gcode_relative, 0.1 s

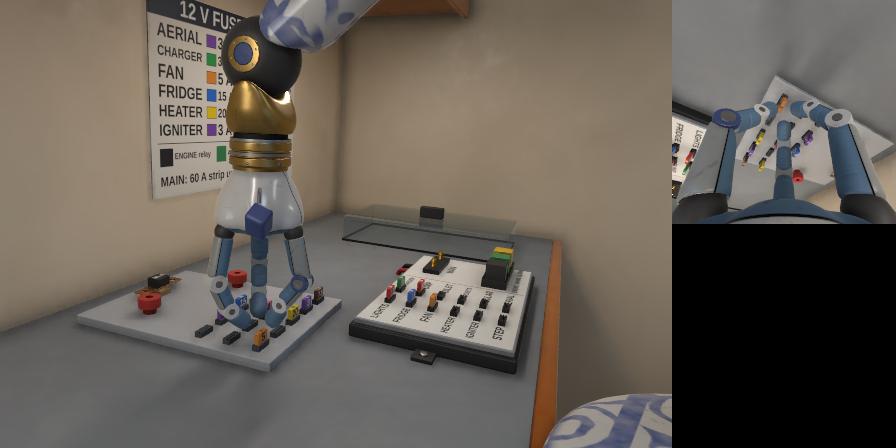R 509 104 53, 1 0 -100, 95 30 0, 18, tips 0 -17 146, 15 9 147, -14 8 147. Base. Camera 145 435 254, 61 -76 -21, -77 -63 5

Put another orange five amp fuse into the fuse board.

G91 G1 X-0.1 Y0.0 Z-5.5 A0.0 B0.0 C0.0 S15.4
M100 (thumb) 0.0 1.4 0.1
M100 (index) -2.1 -1.0 0.0
M100 (middle) 1.9 -1.3 -0.1
